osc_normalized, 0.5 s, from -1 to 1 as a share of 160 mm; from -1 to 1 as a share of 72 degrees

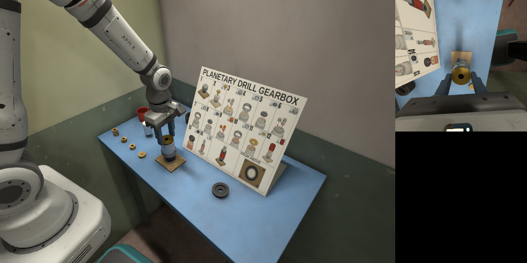R 445 -93 123, 0 0 -100, -100 8 0, 47. Base. Camera 35 -482 593, 66 42 -63, 51 -86 -3

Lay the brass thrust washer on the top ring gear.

[0.000, 0.001, -0.011, 0.000, 0.000, 0.000, -0.05, 0.000, 0.000, 0.000]
